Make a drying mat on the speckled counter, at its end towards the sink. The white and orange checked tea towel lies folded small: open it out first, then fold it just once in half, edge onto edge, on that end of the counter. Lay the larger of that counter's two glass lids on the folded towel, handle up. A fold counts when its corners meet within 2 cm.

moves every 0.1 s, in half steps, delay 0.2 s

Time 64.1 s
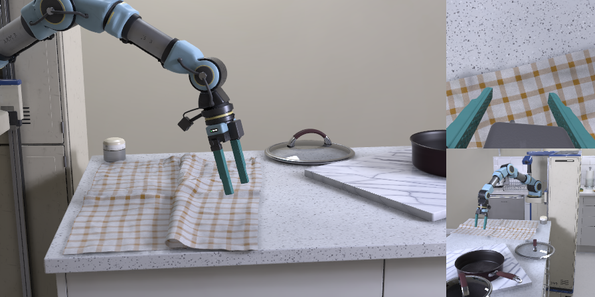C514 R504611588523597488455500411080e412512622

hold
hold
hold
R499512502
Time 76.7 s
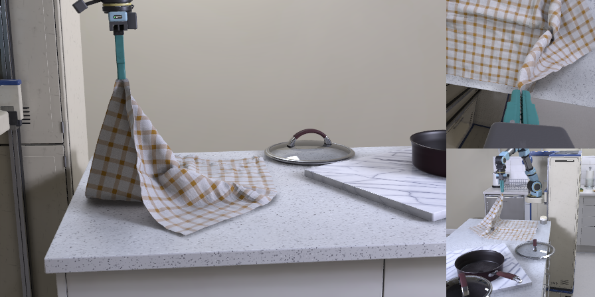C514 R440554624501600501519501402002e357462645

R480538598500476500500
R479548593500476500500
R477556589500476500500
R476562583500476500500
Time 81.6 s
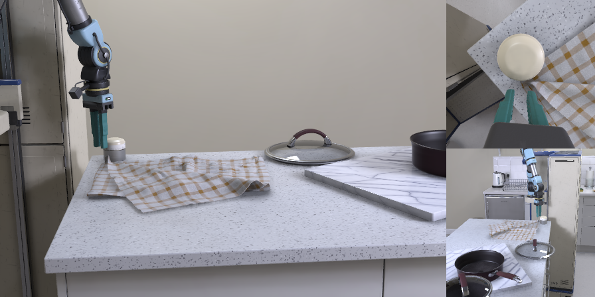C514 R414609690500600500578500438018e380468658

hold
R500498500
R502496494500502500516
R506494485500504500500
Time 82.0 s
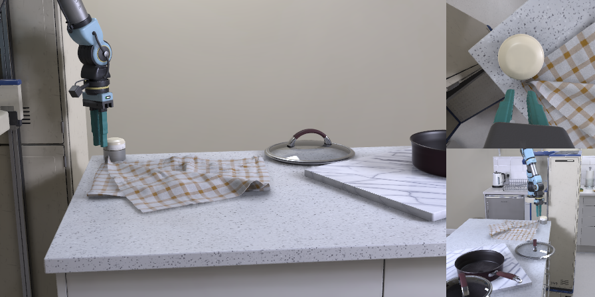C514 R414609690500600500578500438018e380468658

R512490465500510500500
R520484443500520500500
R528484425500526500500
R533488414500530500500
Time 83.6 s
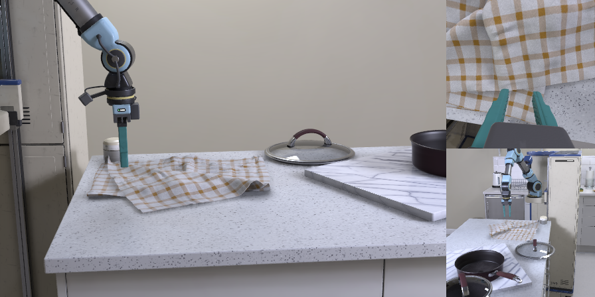C514 R441605621500600501510501401034e379476628

R533500406500532500500
R535508407500532500500
R533520414500530500500
R528530425498526499500
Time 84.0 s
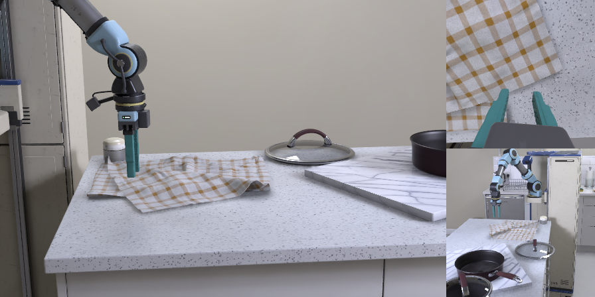C514 R448606601500600501486501401034e383484620

R521530442498522499500
R513520463498514499500
R507510483498508499500
R502504494
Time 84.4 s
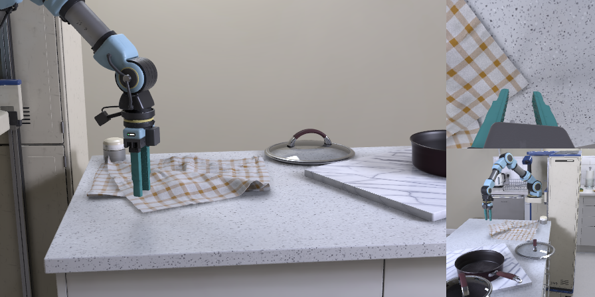C514 R453612588500600500470500405034e388492613

R500500500500500500500
hold
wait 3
R499498502
hold
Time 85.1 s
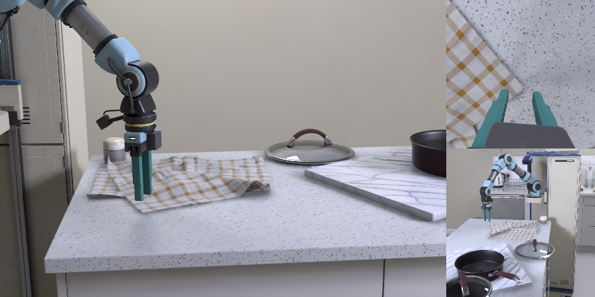C514 R454613587500600500469500405034e389492613

R499498502
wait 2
R498510503503500499496
R498522506
R498530503504500498500
R498530503
R499528502
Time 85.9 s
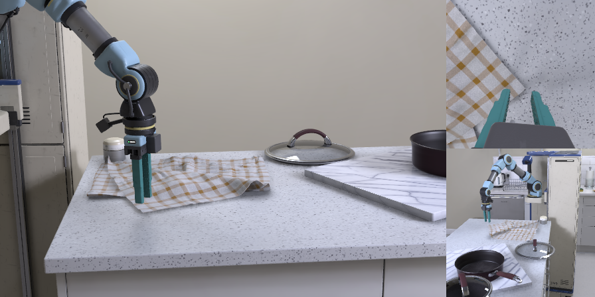C514 R454616588500600502469502405030e390494612

R499520502
hold
R499502502
hold
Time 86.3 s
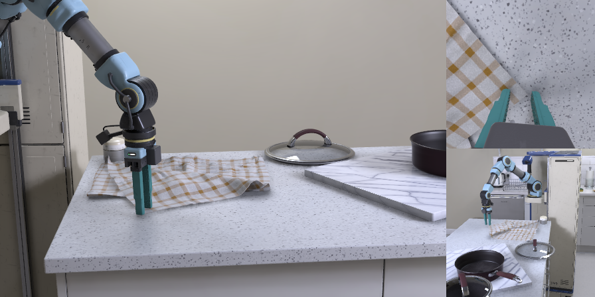C514 R453622588501600503469503405030e391497610

hold
R499502502
R499504502
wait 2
R501502503500500500494
R501498506500500500487e496502495
R502498508e498502496
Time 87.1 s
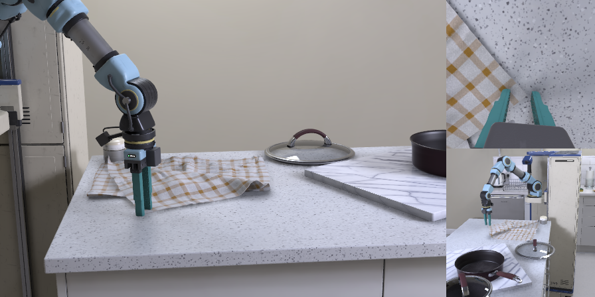C514 R454622588501600503469503405024e391497610

R500500507500500500492e502500501
R502500508
R502500508500500500495
R502500511
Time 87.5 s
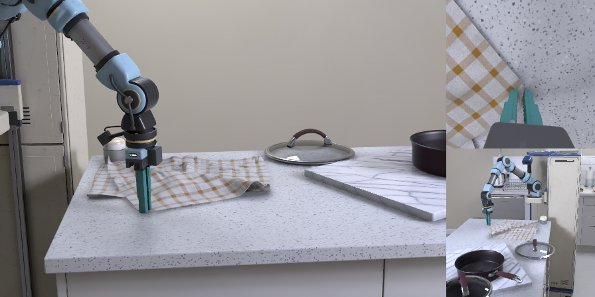C514 R454622590501600503469503405007e391497610

R502500508
R501500506
hold
hold
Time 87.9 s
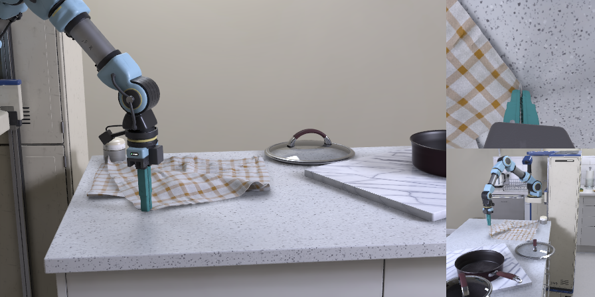C514 R455622591501600503469503405002e391497611

hold
R503490507500502500500
R506474512
R514452522500504500500
R519432533498506499500
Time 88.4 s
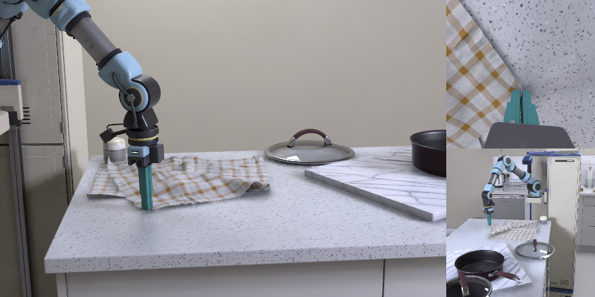C514 R455620593501600503468503405002e391495612

R521420546498506499500
R521422554500506500500
R514450536
R504482512500502500500
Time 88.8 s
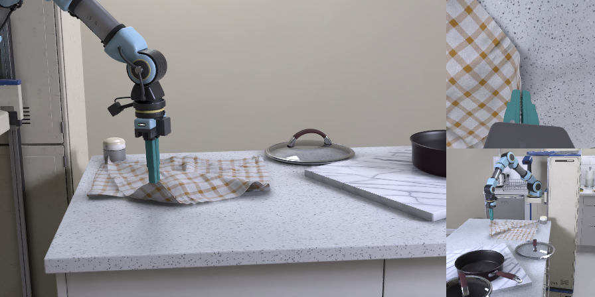C514 R460604602502600502464502407002e389487621

hold
hold
hold
hold
hold
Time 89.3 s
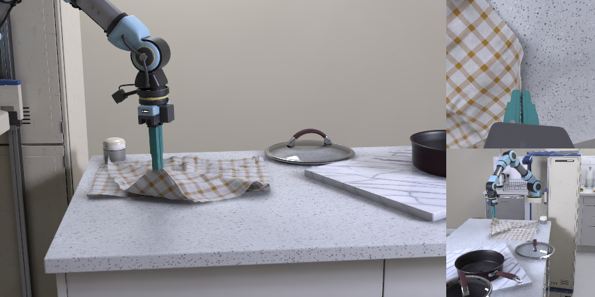C514 R460602603502600502463503407002e389486622

R498500499
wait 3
R511466530500504500500
R525434559500508500500
R535424573498508499500
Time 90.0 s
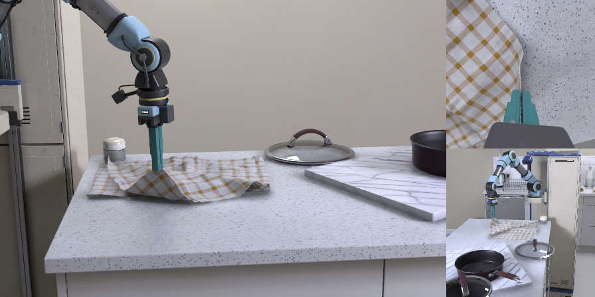C514 R461600605502600502462503408002e389485624

R535432573500508500500
R540438576501508498500
R543444578499508497500
R548452582499508497500
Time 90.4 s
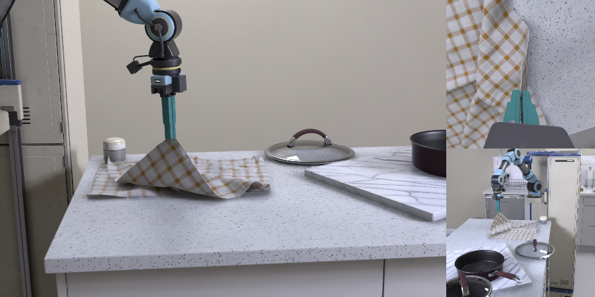C514 R470585621503600501456502410002e389480634

R552460583499508497500
R554472584501508498500
R554482586501508498500
R556496588501508496500
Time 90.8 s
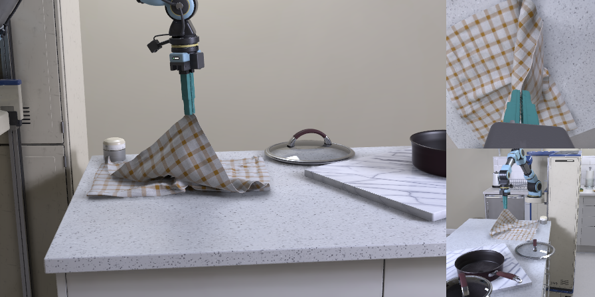C514 R481576639504600501450503413002e394480643

R559508587502508494500
R558520584502508494500
R556530580501508496500e549540531
R556540578501508496500
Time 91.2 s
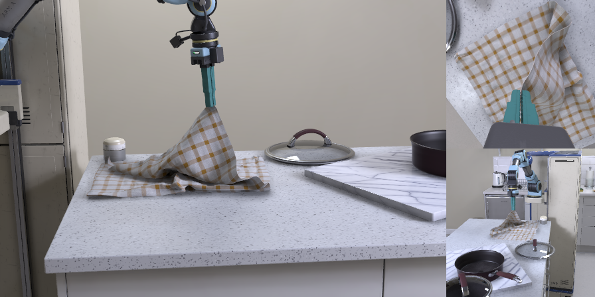C514 R495579660508600501445505417002e403486652

R555550572502508494500
R554558566503506492500
R554562559503508492500
R553568556503508492500
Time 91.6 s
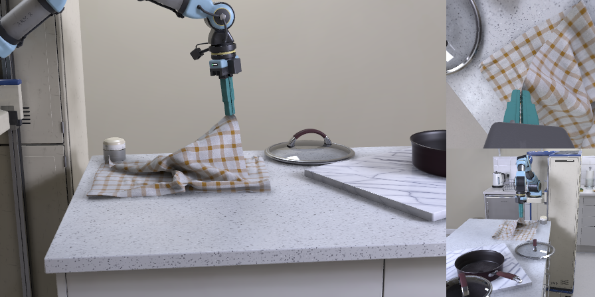C514 R508590676512599502440508420002e414497659

R548566550502508494500
R529542528501504496500
R509512508
hold
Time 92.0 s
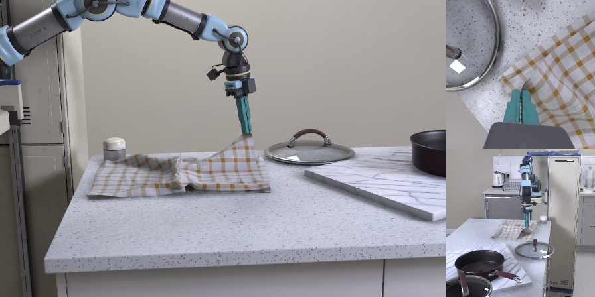C514 R516602684515599502437511423002e423510666

hold
hold
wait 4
R503506502501502498500
R509518508
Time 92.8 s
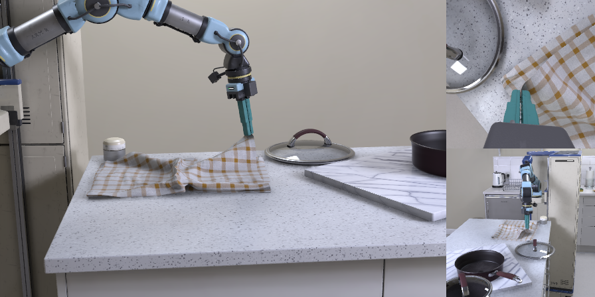C514 R516602684515599502438511423002e422510666

R517534514499504497500
R523544519501504496500
R526548523502504494500
R525546520502504494500
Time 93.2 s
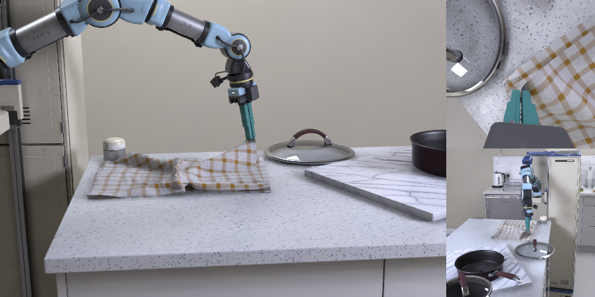C514 R519607686517599502436513424002e425516668

R519536515502504497500
R512524511
R507510505
R502502501
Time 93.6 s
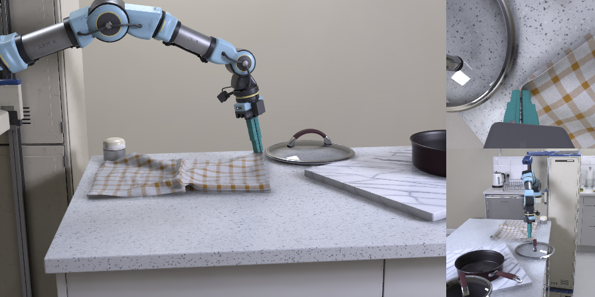C514 R524617691520598503434515426002e429524671

hold
hold
R498498499500500500516
hold
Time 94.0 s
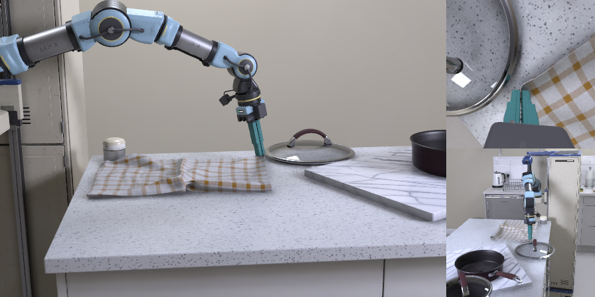C514 R524618691520598503434516426002e429524671

hold
hold
hold
hold
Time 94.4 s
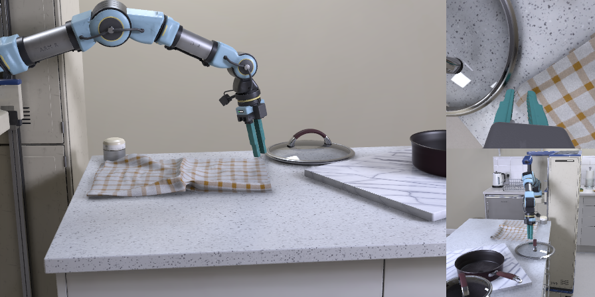C514 R524618691520598503434515426018e429524671

R502494504
R506490509
R509480511
R509464511
R508458510
R503466507
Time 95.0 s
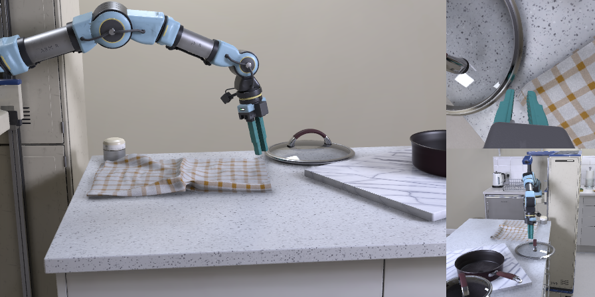C514 R526613693520598503434515426018e429526673

R500480500
R498490499
hold
hold
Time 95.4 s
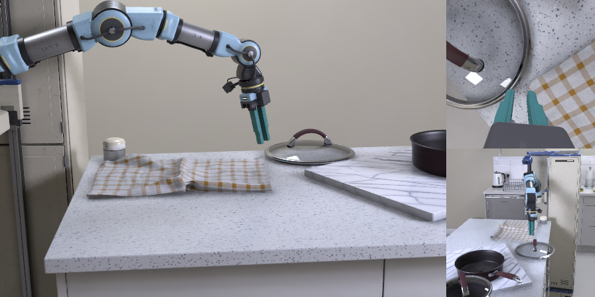C514 R527609694520598503434515426018e429525674

hold
R503494499498498496540
R508488503497494493540
R515476506494488488540
R523466506491482484539
